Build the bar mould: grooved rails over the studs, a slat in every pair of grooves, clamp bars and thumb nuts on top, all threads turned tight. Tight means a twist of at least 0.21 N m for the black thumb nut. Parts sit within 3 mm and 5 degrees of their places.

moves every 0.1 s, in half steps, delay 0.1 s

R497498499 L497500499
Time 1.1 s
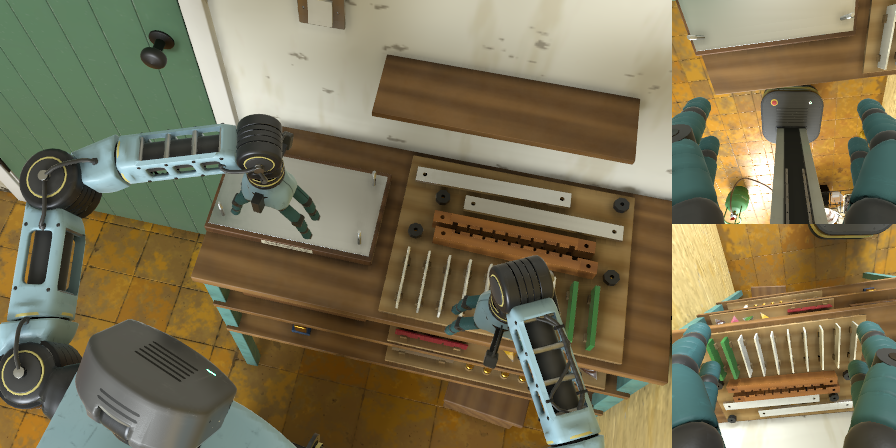C565 R561787337500600500406500535112t519434631i519566631m481566631r481434631e573744262 L471782389500600500594500465112t519566631i519434631m481434631r481566631e396738379

B504499505
B513495517
B526491534
B537488549
B546486559
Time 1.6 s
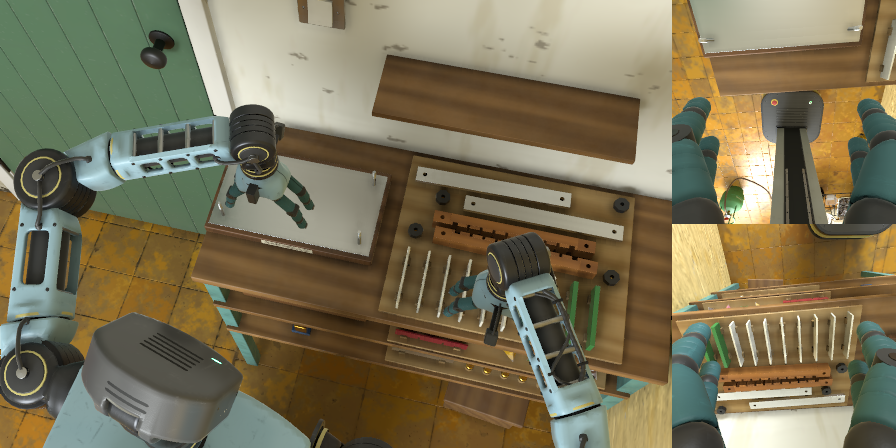C565 R561787354500600500404500527112t519434631i519566631m481566631r481434631e579744281 L467781398500600500596500473112t519566631i519434631m481434631r481566631e394738382

B550485563
L496498499 B549485563
B543486557
B534489545
B522493529
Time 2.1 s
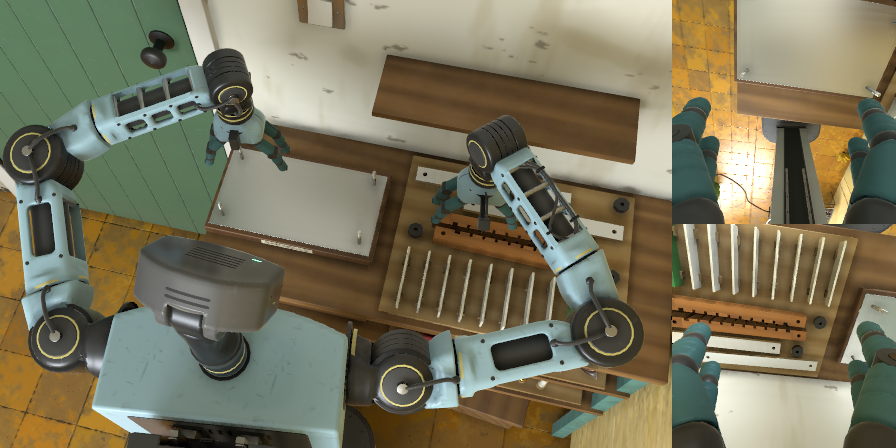C565 R556787395500600499400500508112t519434631i519566631m481566631r481434631e588744322 L456782420500600499600500492112t519566631i519434631m481434631r481566631e387738388

hold
hold
hold
hold
hold
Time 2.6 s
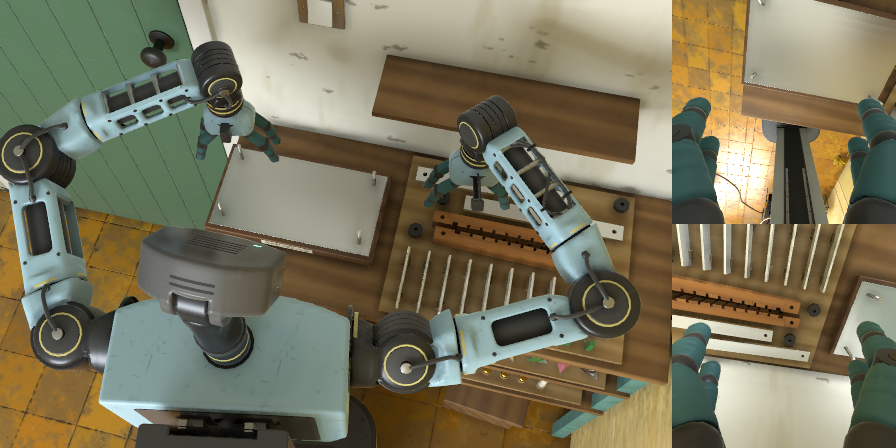C565 R554786400500600500400500505112t519434631i519566631m481566631r481434631e589744333 L453781422500600500600500495112t519566631i519434631m481434631r481566631e385738389

hold
hold
hold
hold
R497502497 L497504497
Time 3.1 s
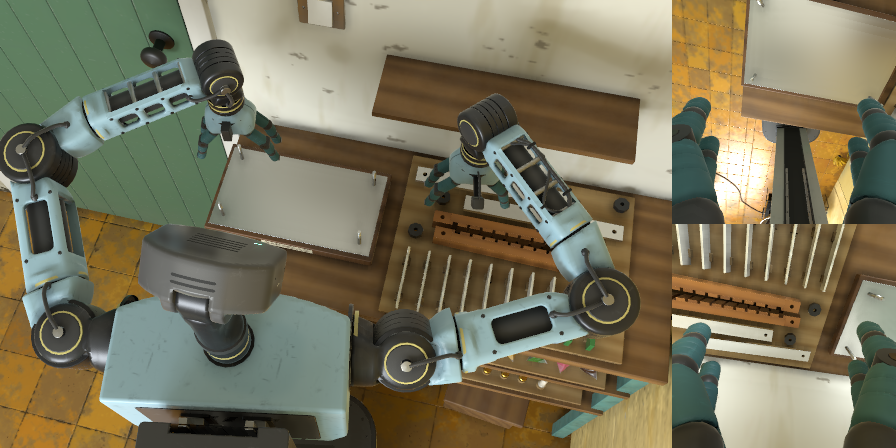C565 R555787400500600500400500505112t519434631i519566631m481566631r481434631e589744333 L453781422500600500600500495112t519566631i519434631m481434631r481566631e385738390

R498514501e499514504 L498516501e503516501
R498532501e499530503 L498532501e503532501
R497548499e499546503 L497548499e503548501
R499560496e500554500 L499560496e501558502
R499558496e501552502 L497558497e501556502
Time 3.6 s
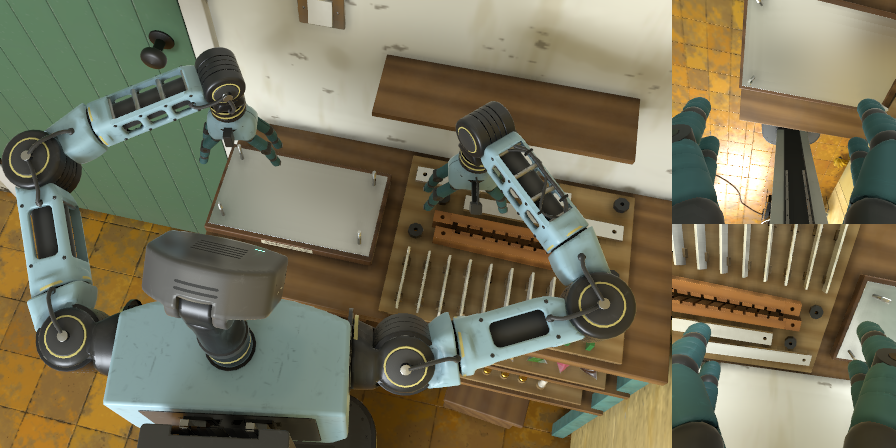C565 R555794401500600500400500505112t519434631i519566631m481566631r481434631e589750333 L453789423500600500600500495112t519566631i519434631m481434631r481566631e385745390

R497550499e501546502 L497550497e501550502
R497542499e499540503 L497542499e502542499
R497544499e499546503 L497546497e502546499
R499548496e499552503 L499550498e503552501
R499546496e499548503 L499546498e503550501
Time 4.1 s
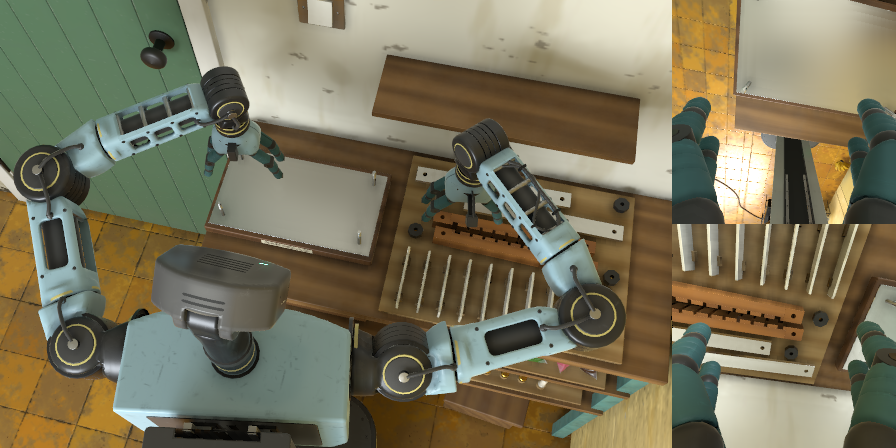C565 R555804401500600500400500505112t519434631i519566631m481566631r481434631e589758333 L453799423500600500600500495112t519566631i519434631m481434631r481566631e385753390

R497546499e499546503 L499546498e503548501
R497546499e499546503 L497546497e502548499
R497544499e499550504 L497544497e502550499
R499534498e499544504 L497534499e502544499
L497518499
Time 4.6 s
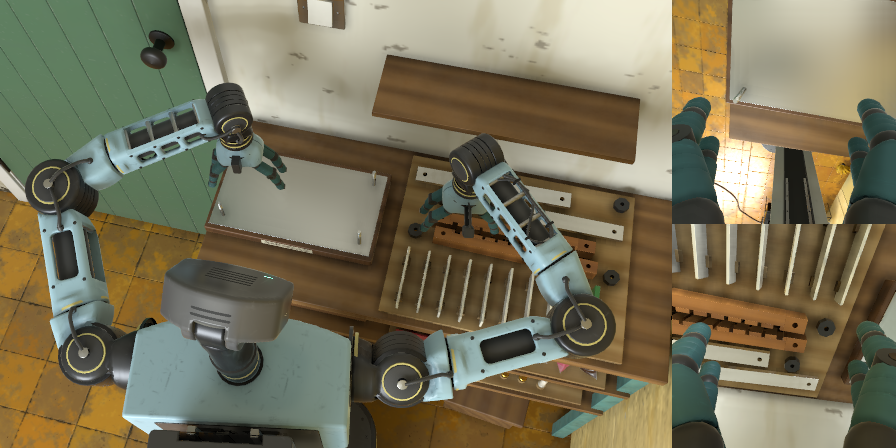C565 R555815401500600500400500505112t519434631i519566631m481566631r481434631e589769333 L453809423500600500600500495112t519566631i519434631m481434631r481566631e385764390

hold
R497500497
hold
hold
hold
R505502496500512500500t500512500i500488500m500488500r500512500 L490500501499492498500
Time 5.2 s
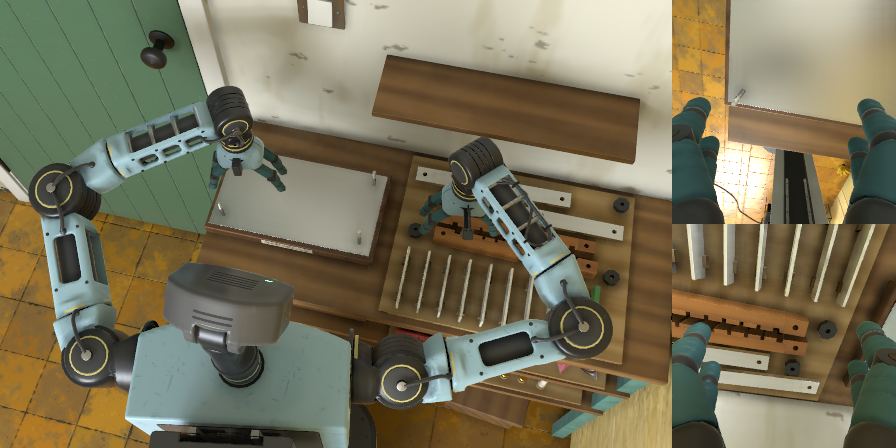C565 R555816401500600500400500505112t519434631i519566631m481566631r481434631e589773333 L453811423500600500600500495112t519566631i519434631m481434631r481566631e385767390

R515504495502524499500 L476498504499480496500
R527508491502542499500t500511500i500489500m500489500r500511500 L453496511500458494500
R533508492504552499500t500510499i500490499m500490499r500510499 L432494518499436490500
R535510491504556499500t500511500i500490500m500490500r500510500 L412492522496418489500
R533508492504554499500t500511500i500489500m500489500r500511500 L401492525491406486500
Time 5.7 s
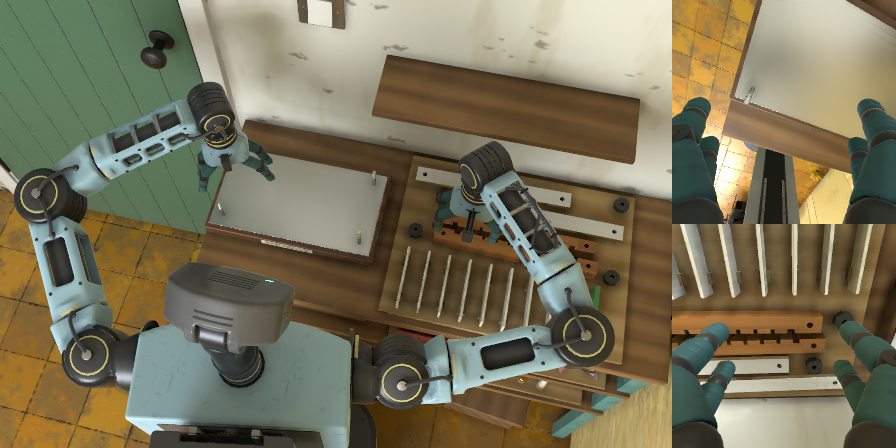C565 R559818400500600501404500529083t519451631i519550631m481550631r481450631e590775331 L445810425504600500597496522112t519566631i519434631m481434631r481566631e379768388

R531510492504550499500t500512500i500489500m500489500r500511500 L395492527489402487500
R529508493502548499500t500511500i500489500m500489500r500511500 L393492528487400485500
R531510492503548501500t500512500i500489500m500489500r500511500 L393492528486400488500
R531508492503548501500t500512500i500488500m500488500r500512500 L395492527483402487500
R531510492504548501500t500505500i500488500m500488500r500512500 L401492525484408488500
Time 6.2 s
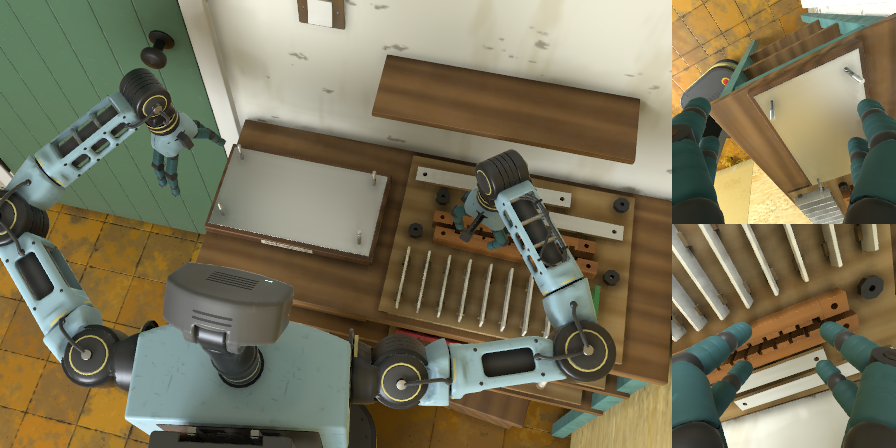C565 R567820399500600503422498563050t519469631i519535632m481535632r481465632e591778326 L423808431516599499556492583112t519566631i519434631m481434631r481566631e363770379

R531510492504548499500t500504500i500495500m500495500r500505500 L412492522484418488500
R531510492504548501500i500498499m500498499r500502499 L434494517487438492500
R531510492504548501500t500507499i500493498m500493498r500507498 L455496510490458495500
R532510494503548501500t500501500i500499500m500499500r500501500 L477498505
R532510494503548501500i500499500m500499500r500501500 L490498501498492501500
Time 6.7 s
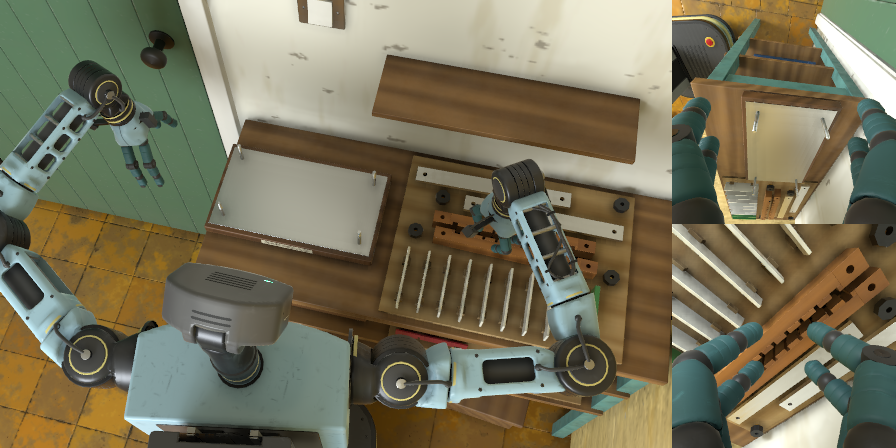C565 R574822397501600506449496586031t519477631i519525631m481525631r481475631e591781321 L408807436524597498508500600112t519566631i519434631m481434631r481566631e356772373

R531510492503546501500e500514485
R529512493504546501500e500518485 Le503492501
R529514493505546503500 L499500498500500500500
R529514493505546503500
R529516493503544503500
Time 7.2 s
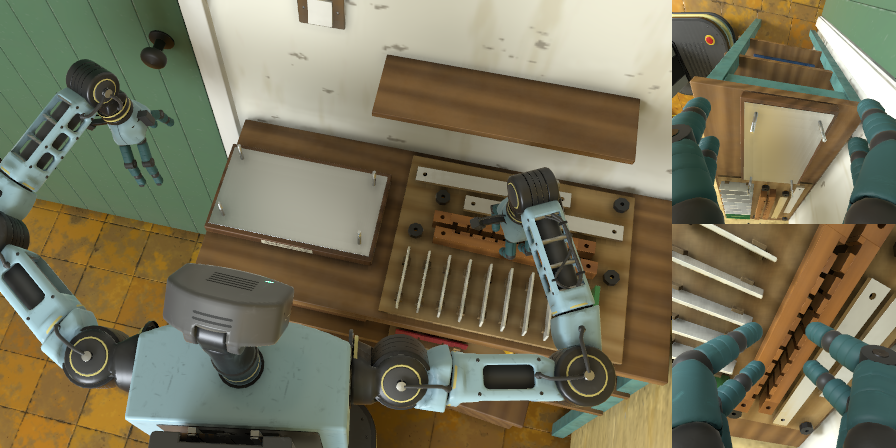C565 R581826396502600508486492599033t519475631i519525631m481525631r481475631e591785317 L408807436524597498506500600112t519566631i519434631m481434631r481566631e356771373

R527518493503542503500
R523518495503538501500
R522520495503534501500
R519524494503530501500
R517528495503526501500
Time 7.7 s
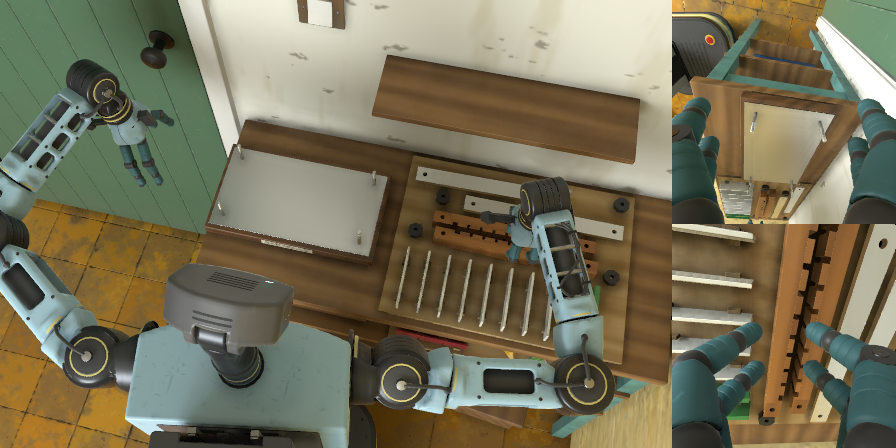C565 R587830395502600509514491599033t519475631i519525631m481525631r481475631e591787315 L408807436524597498506500600112t519566631i519434631m481434631r481566631e356771373

R513528496503520501500
R510530497503514501500
R504528499502508499500
R502526499
R500516500
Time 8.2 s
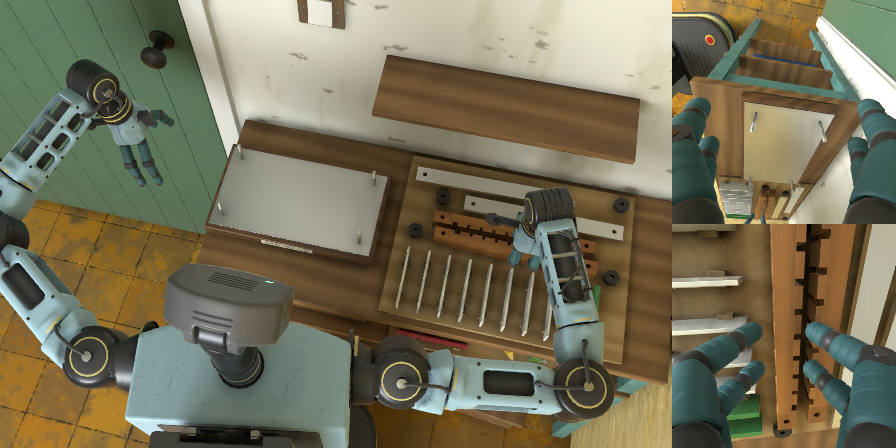C565 R589837395503599510525490596033t519475631i519525631m481525631r481475631e590788313 L408807436524597498506500600112t519566631i519434631m481434631r481566631e356771373

R499508498
hold
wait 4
R497498499 L497498497
hold
hold
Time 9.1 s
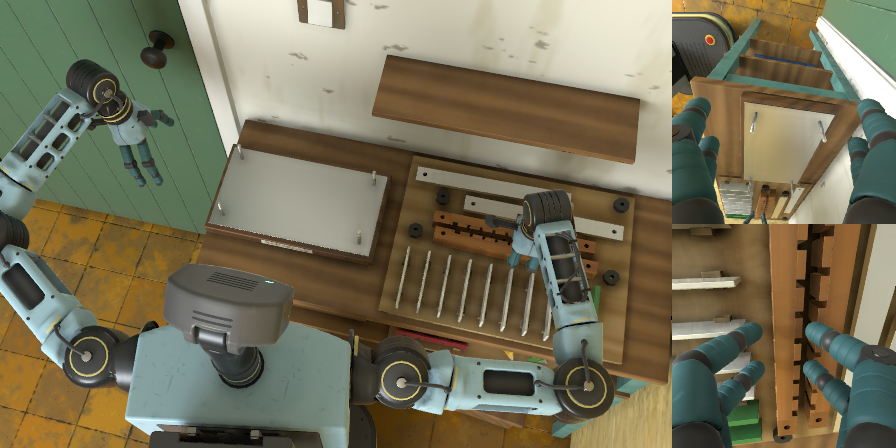C565 R589838395503599510525490596033t519475631i519525631m481525631r481475631e590788313 L407807436524597498506500600112t519566631i519434631m481434631r481566631e356771373

hold
R499504496501502502500
R497512497
R497518497
R497522499
R499520498
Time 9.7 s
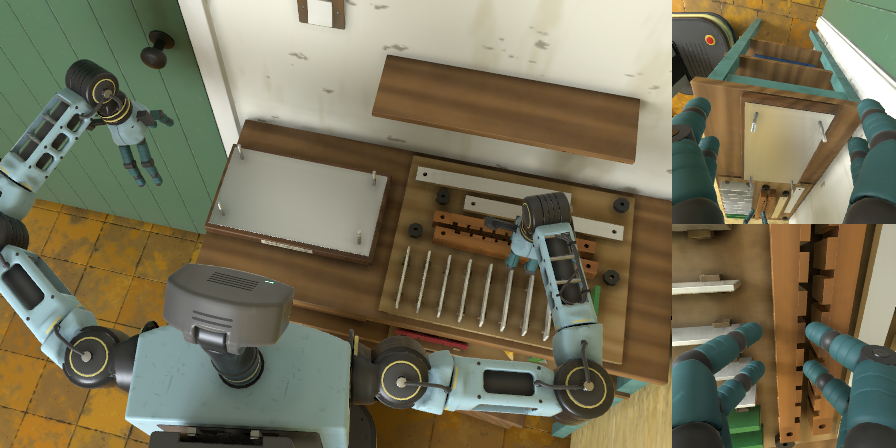C565 R588841395502599510526490596033t519475631i519525631m481525631r481475631e590788313 L407807436524597498506500600112t519566631i519434631m481434631r481566631e356771373

R500516500t500506500i500495500m500495500r500505500
R499512498i500499500m500500501
Rt500506500i500501500m500501500
Rt500506500i500502500m500502500r500504500
Rt500506500r500504500
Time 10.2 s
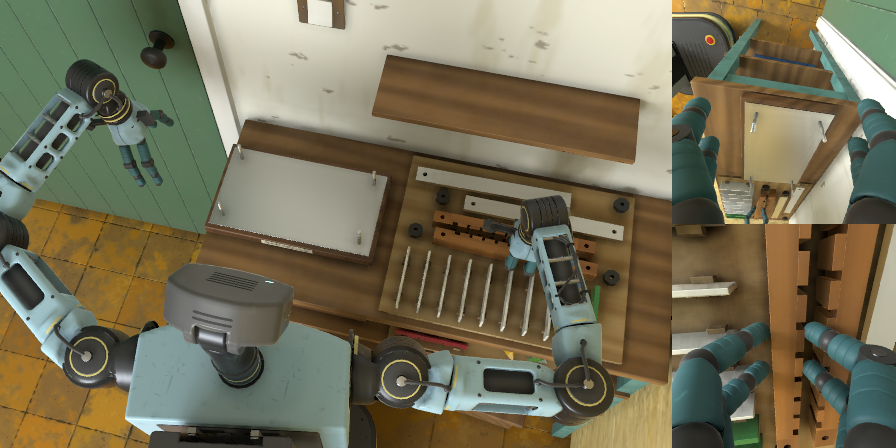C565 R588843395502599510526490596025t519483631i519524631m481525631r481480631e590788313 L407807436524597498506500600112t519566631i519434631m481434631r481566631e356771373

Rt500506500r500504500
R498496501t500500499r500504500
R496482499t500499499r500504500
R490464501r500504500e500502506
R465444503t500506498i500493498m500492498r500506497e501498510
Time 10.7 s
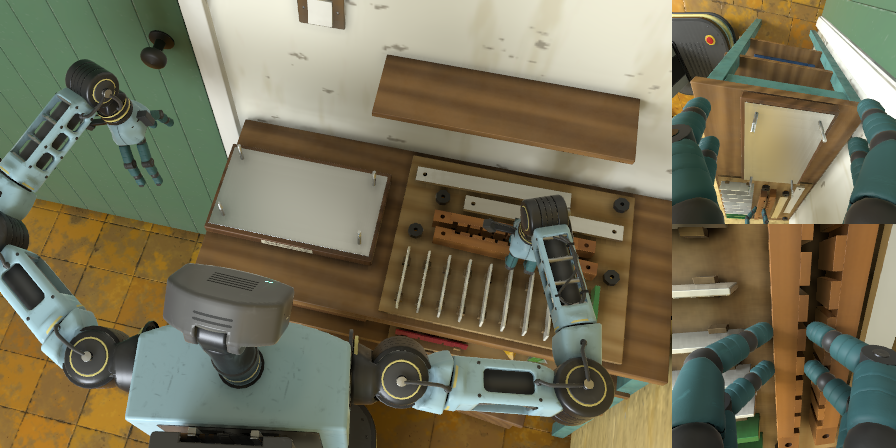C565 R588842395502599510526490596025t519484631i519525631m481526631r481485631e590788313 L407807436524597498506500600112t519566631i519434631m481434631r481566631e356771373

R435434508t500516493i500476491m500475491r500522489e503490522
R401438513t500525487i500463482m500463481r500533479
R379446516t500499502i500501502m500501502r500498503
R366458516499500503500t500494506i500506506m500504505r500493507
R361464517t500496505i500505505r500494506
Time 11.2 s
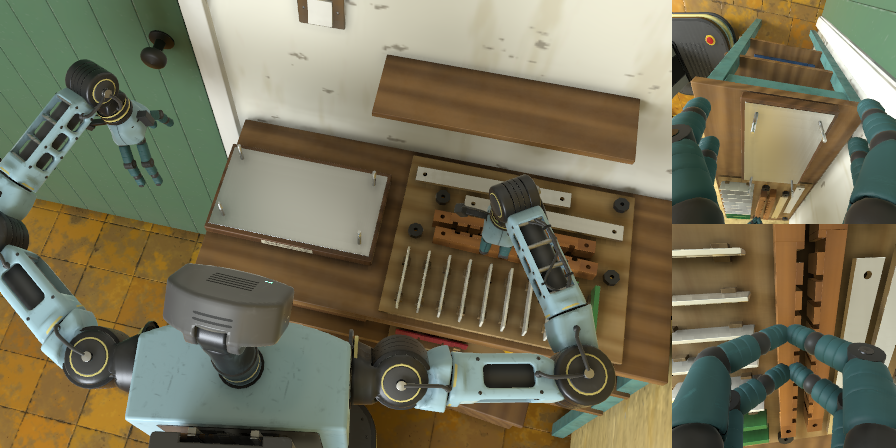C565 R571829398503599510526489596000t519495628i519511628m481512628r481497627e591785318 L407807436524597498506500600112t519566631i519434631m481434631r481566631e356771373

R359470518499498503500t500501502i500500503m500499502r500500503
R357472519t500504500i500496500m500496500r500503500e483432590
R356474517i500495500m500495500r500503500
R358474516i500494500m500495500
R358476516i500495500m500495500 L499498496
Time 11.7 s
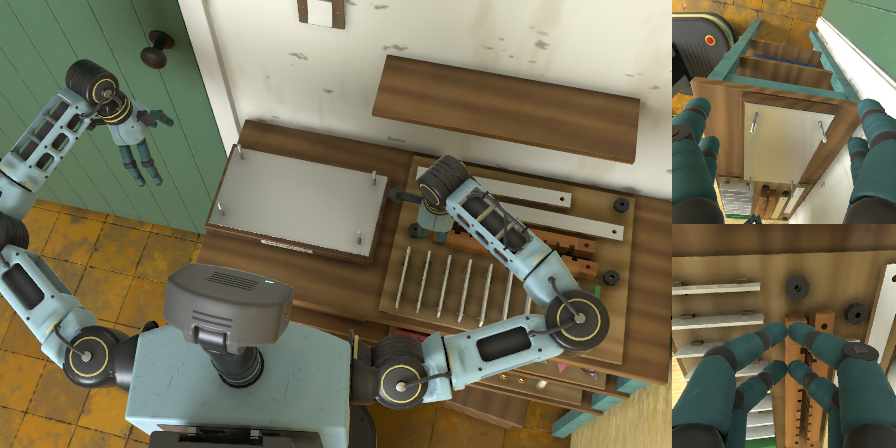C565 R541823402503599510525490596000t519495631i519510631m481510631r481495631e589772335 L407807436524597498506500600112t519566631i519434631m481434631r481566631e356771373

R358476516499498503500i500494500m500495500
R356476517t500508496i500487494m500488494r500513494e425438602
R356478517t500504498i500494497m500494497r500507497e413442597
R356480517r500506497e405450591
R356482515499498503500e397460585
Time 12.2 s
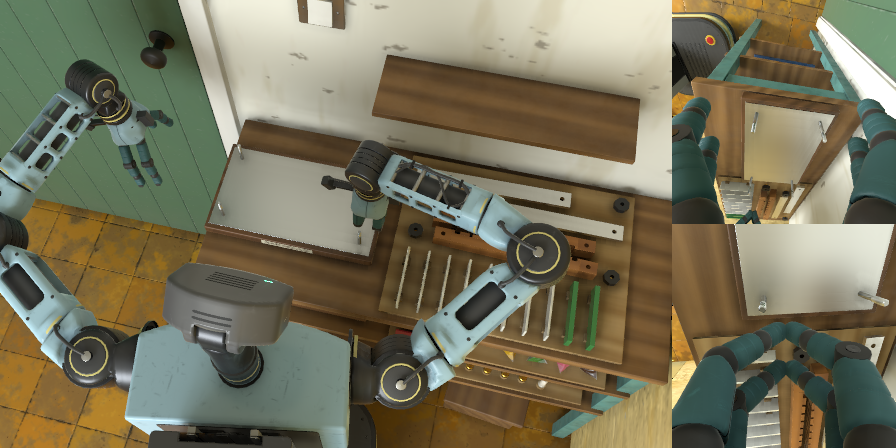C565 R511818406503600509524491597000t519495631i519508631m481508631r481496631e575758357 L407807436524597498506500600112t519566631i519434631m481434631r481566631e356771372

R356486515i500495498m500495498e393468578
R358492516r500505498e387478572
R374508513e396492561
R396522510501498504500t500503499m500496498e412504547
R432536505i500496498
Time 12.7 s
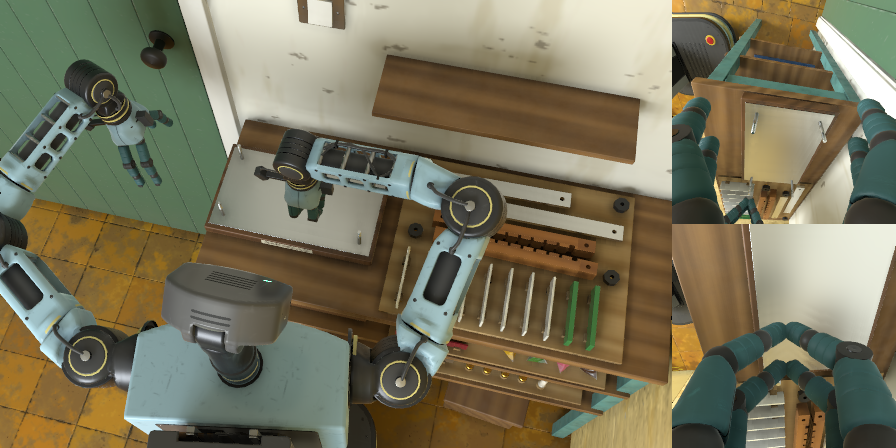C565 R481817410503600508524492597000t519496631i519508631m481508631r481495631e551751374 L407807436524597498506500600112t519566631i519434631m481434631r481566631e356771372

R463540503r500504498
R485530500t500502499
hold
hold
Ri500496498r500504498
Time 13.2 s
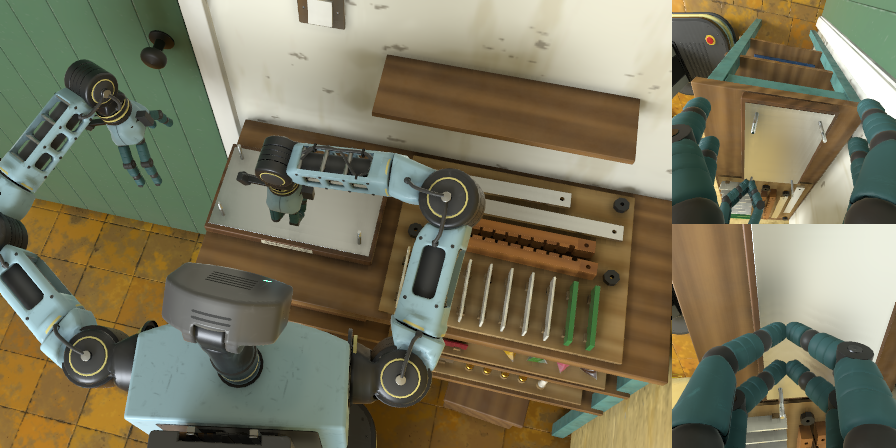C565 R474823411502600508523491597000t519495631i519508631m481508631r481495631e543753379 L407807436524597498506500600112t519566631i519434631m481434631r481566631e356771372

hold
Rm500496498
hold
R503500497
R505500496r500504498
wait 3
R518500496
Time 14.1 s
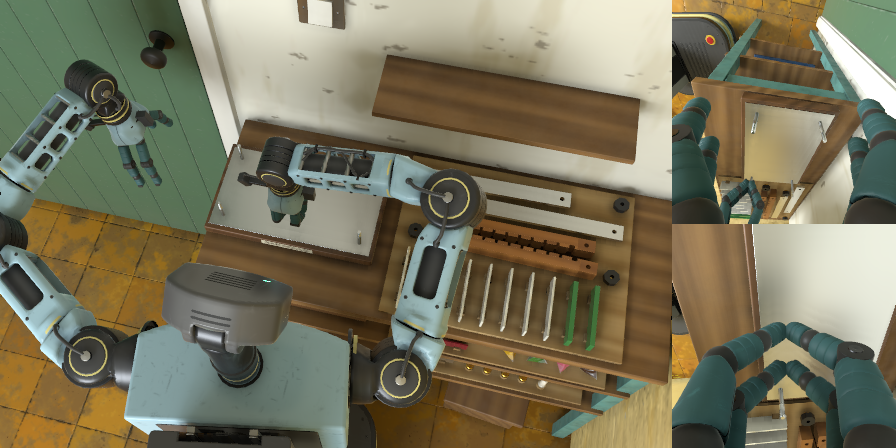C565 R475823410502600508523491597000t519495631i519508631m481508631r481496631e544754378 L407807436524597498506500600112t519566631i519434631m481434631r481566631e356771372

R539500492m500497498r500503498
R577502486502500499500t500495500i500502499m500502499r500497499
R607502480t500484500i500513500m500513500r500485500e590504454
R629502477504502499500t500479501i500519501m500519501r500477501e604508437
R637502475t500482500i500517501e608514425
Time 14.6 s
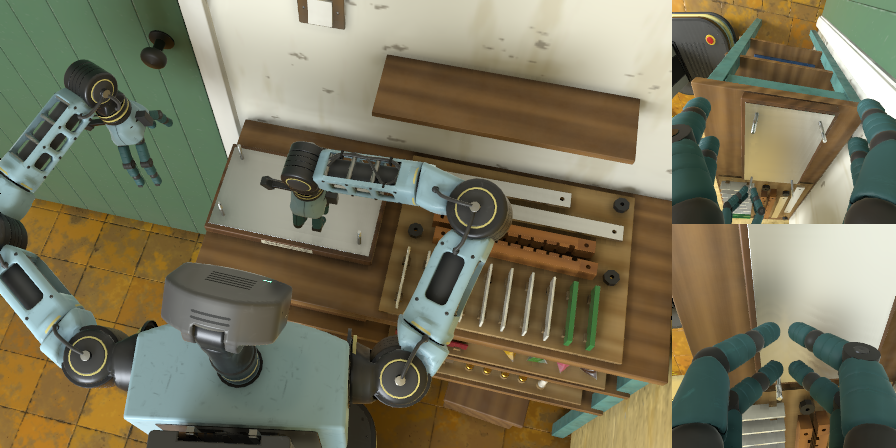C565 R491823408502600510523490597020t519482631i519518631m481518631r481484631e559754371 L407807436524597498506500600112t519566631i519434631m481434631r481566631e356771372

R639502474503502497500t500491500i500510500r500488500e607526415
R641502474e601538409
R641502474503500497500m500501500r500499500e592544399
R641502474i500500499
R641504474503502497500i500499500
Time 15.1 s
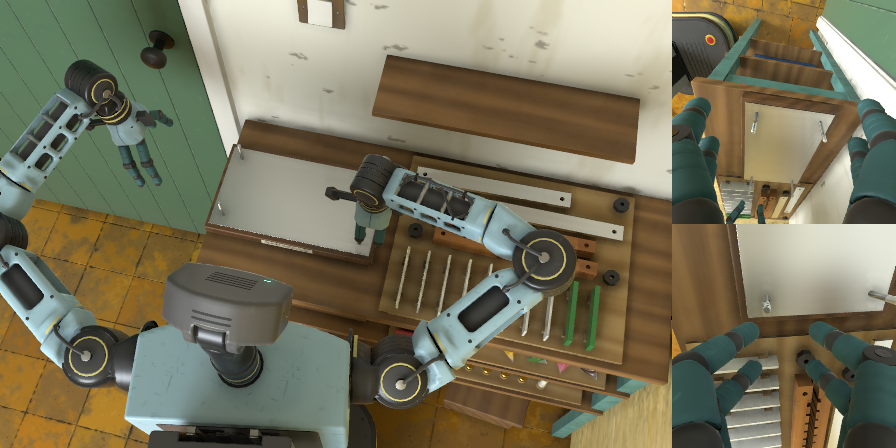C565 R521824403502599513523487596039t519473631i519528631m481527631r481473631e581763350 L407807436524597498506500600112t519566631i519434631m481434631r481566631e356771372

R641504474503502497500t500501500m500499500r500501500
R639504474
R639504474503502495500
R639502474503502495500
R641502474503502495500
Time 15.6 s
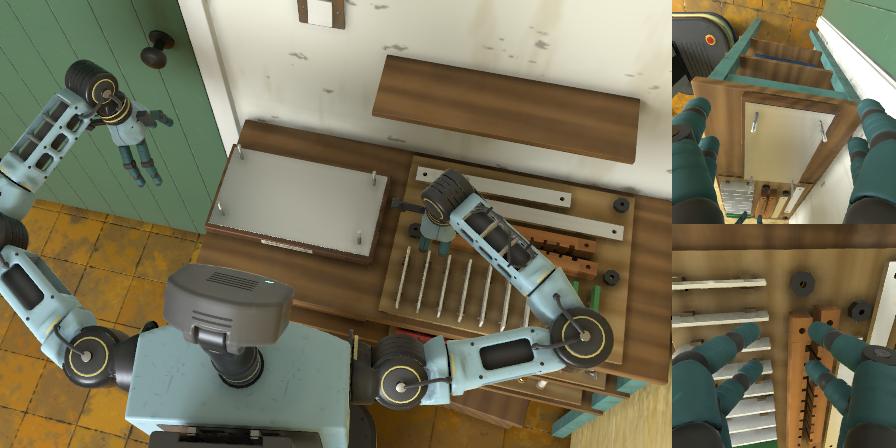C565 R551825398503599515524484596037t519474631i519527631m481527631r481473631e591779325 L407807436524597498506500600112t519566631i519434631m481434631r481566631e356771372

R641504474503502497500
R641504474e494560428
R641506476503502495500e491550444
R639508476503502495500e489544453
R639514476503502495500e490532461
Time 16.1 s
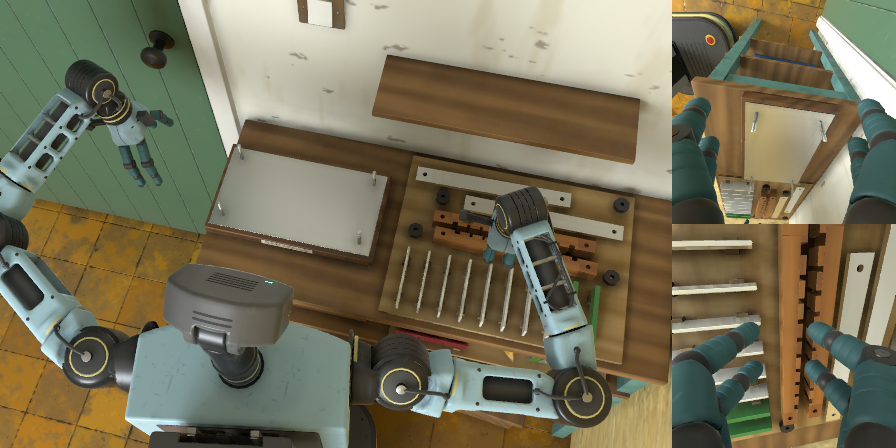C565 R578826393503598518525482595037t519474631i519527631m481526631r481473631e590790312 L407807436524597498506500600112t519566631i519434631m481434631r481566631e356771372

R635518476503502497500e491524471
R620530481e493516479
R598540485503500497500
R567546491
R537544497
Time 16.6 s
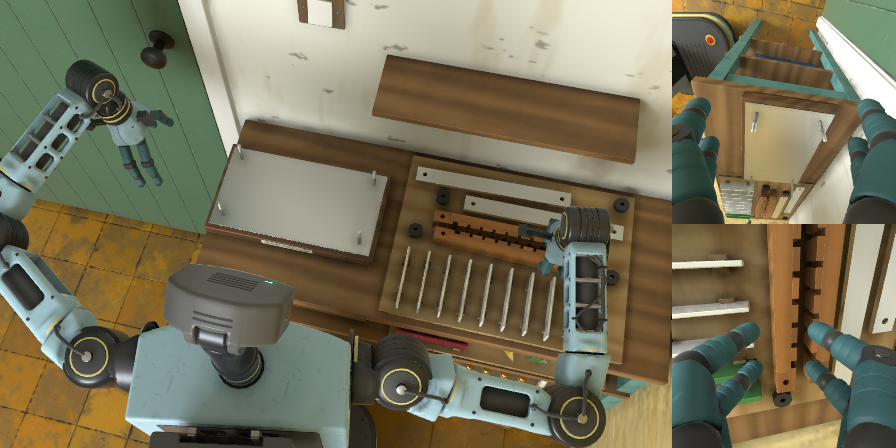C565 R604832390504598520525480595037t519474631i519527631m481526631r481473631e588796306 L407807436524597498506500600112t519566631i519434631m481434631r481566631e356771372

R515530500
hold
hold
hold
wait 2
R497498499
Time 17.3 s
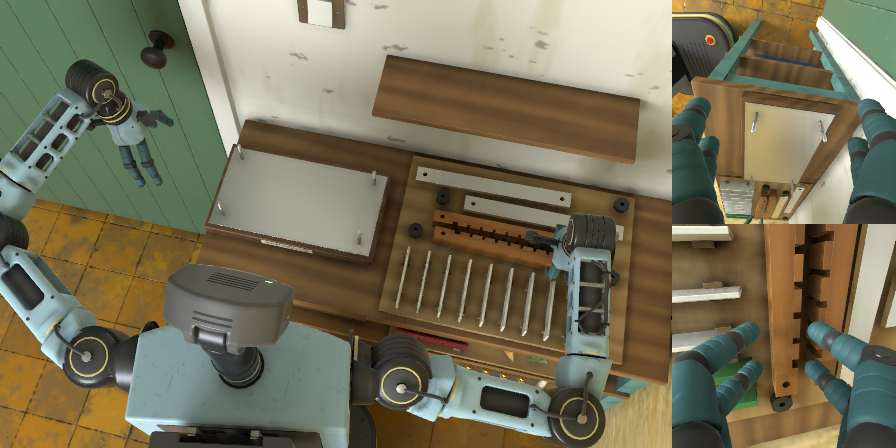C565 R607837390505598520525479595037t519474631i519527631m481526631r481473631e588796305 L407807436524597498506500600112t519566631i519434631m481434631r481566631e356771372

R496496499
hold
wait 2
R499506498
R497514499500502500500
R498522501
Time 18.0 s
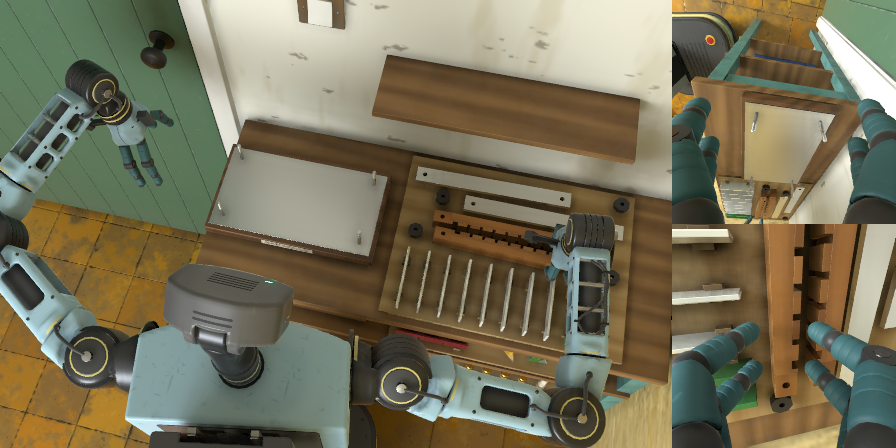C565 R607837390505598520525479595037t519474631i519527631m481526631r481473631e588796305 L407807436524597498506500600112t519566631i519434631m481434631r481566631e356771372

R498524501
R500526500
R499524498
R498516492
R496508487
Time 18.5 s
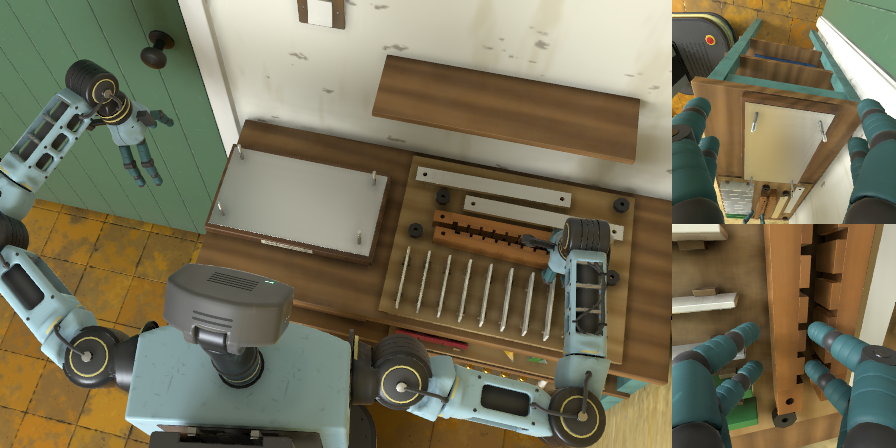C565 R607843390505598520526480594037t519474631i519527631m481527631r481473631e588796305 L407807436524597498506500600112t519566631i519434631m481434631r481566631e356771372

R496502487e494514489
R496498489t500501500i500498500m500498500r500502500
R496486493t500505498i500493498m500493498r500507498
R494472496497500499500t500508498i500488497m500488497r500512497
R484458503488502502500t500501500i500499500m500499500r500501500
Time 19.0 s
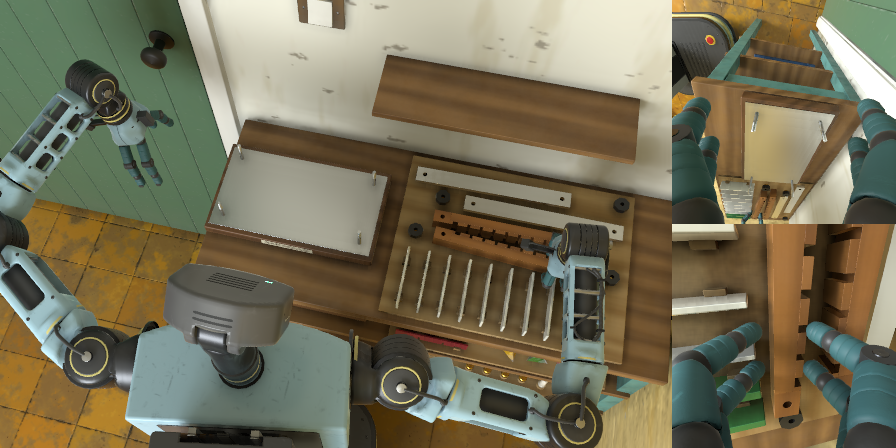C565 R606843388505598520526479594031t519477630i519524631m481523631r481477631e587798303 L407807436524597498506500600112t519566631i519434631m481434631r481566631e356771372

R474452510478504505500t500497501m500503501r500496501
R466462519473504509500
R463480522471506509500m500503501
R471502515479504507500r500499500
R482516508487502504500m500501500
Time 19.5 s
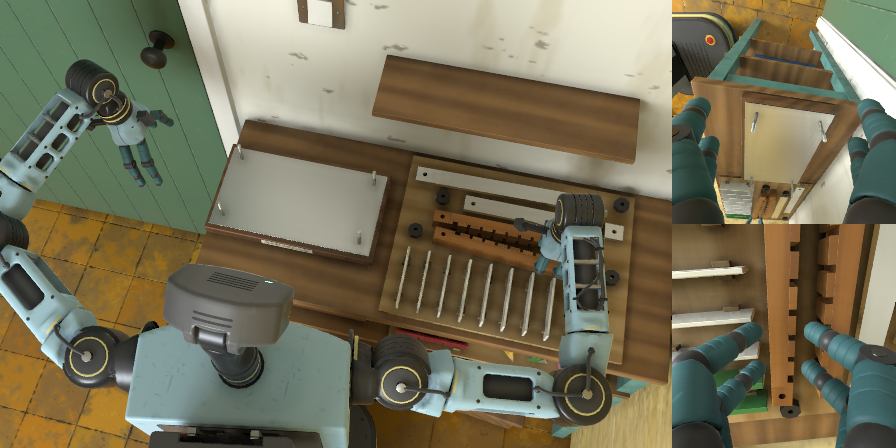C565 R600836391501600504529496596032t519475631i519524631m481524631r481476631e590790312 L407807436524597498506500600112t519566631i519434631m481434631r481566631e356771373

R490516501
R496508499
hold
hold
R492504501
R487512500500502500500
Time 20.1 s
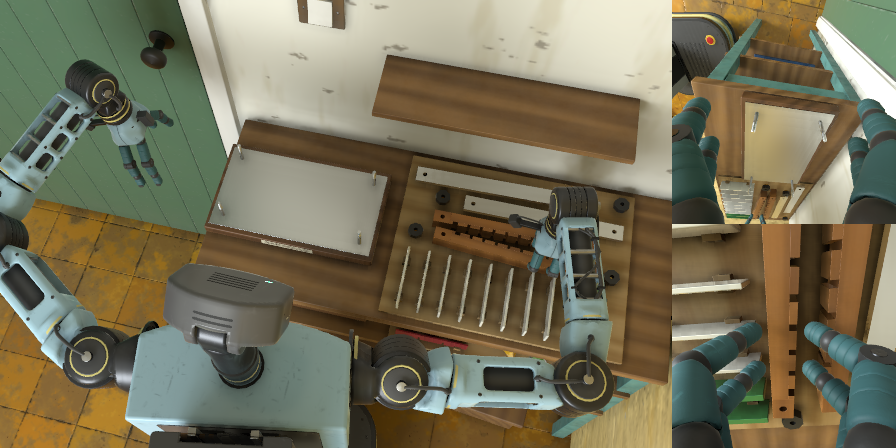C565 R599838392500600500529500596033t519475631i519524631m481524631r481476631e591787316 L407807436524597498506500600112t519566631i519434631m481434631r481566631e356771372

R487520500
R493526498t500504500i500495500m500495500r500505500
R497520499
R499512498502500499500t500505500i500495500m500495500
Rt500504500i500495500m500495500r500505500
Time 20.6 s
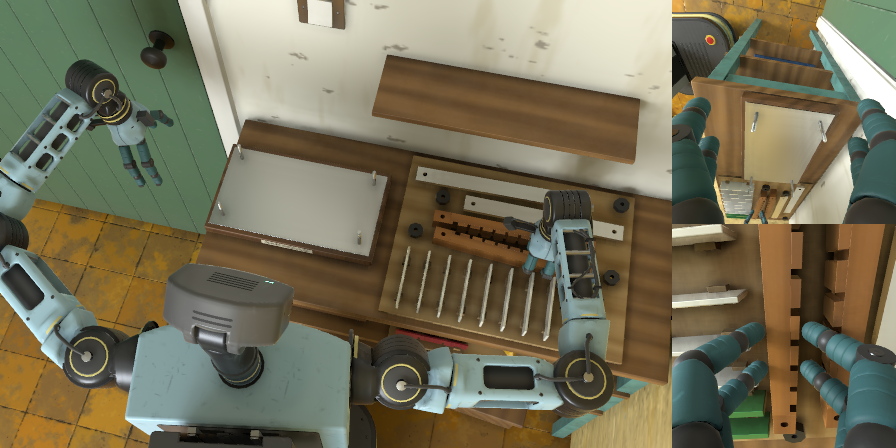C565 R597843392500600500530500595026t519479631i519520631m481521631r481479631e591787316 L407807436524597498506500600112t519566631i519434631m481434631r481566631e356771372

Rt500499500i500495500m500495500r500499500
Rt500505498i500491497m500492497r500508497
Rt500516494i500476489m500476489r500525489
Rt500527487i500464478m500464478r500538478
R497496499t500528486i500461475m500462475r500541475
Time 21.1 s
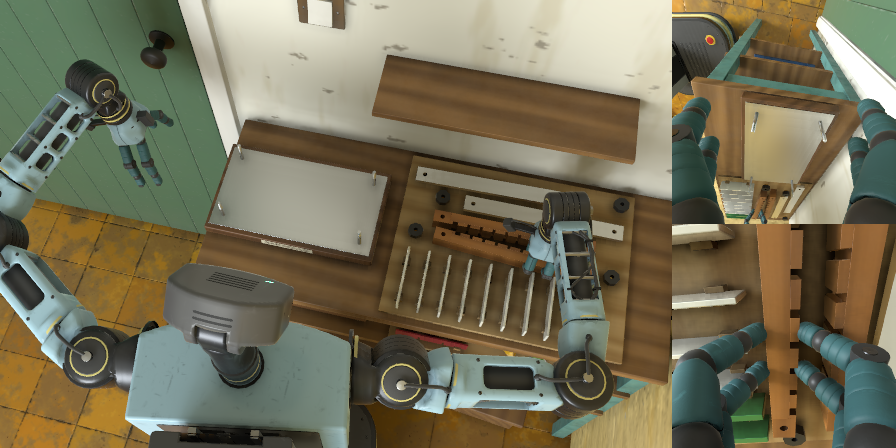C565 R597843392500600500530500595020t519481630i519517631m481517631r481481631e591788315 L407807436524597498506500600112t519566631i519434631m481434631r481566631e356771372

R497484499i500461474
R492466501500498500500
R473446507500496500500t500526487r500539475
R447434513500494500500
R418434518500492500500
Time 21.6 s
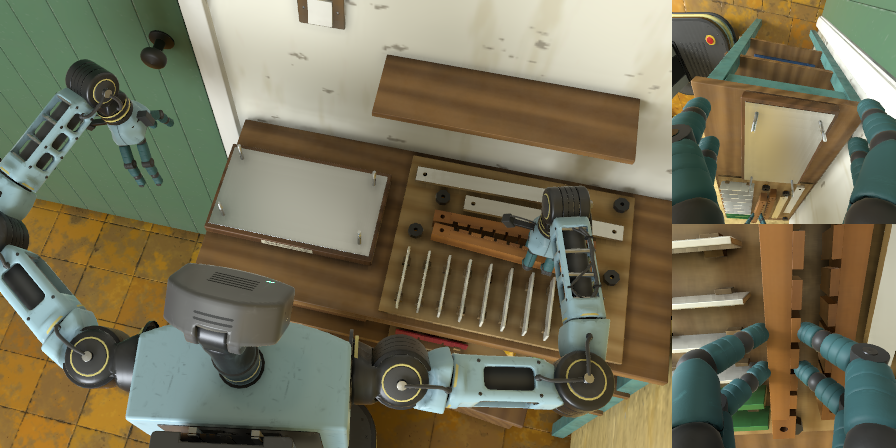C565 R595837393500600500529500596019t519482630i519517631m481517630r481482630e591787316 L407807436524597498506500600112t519566631i519434631m481434631r481566631e356771372

R395440519
R380452519501494502500
R371460518501496502500
R369468517
R369472517
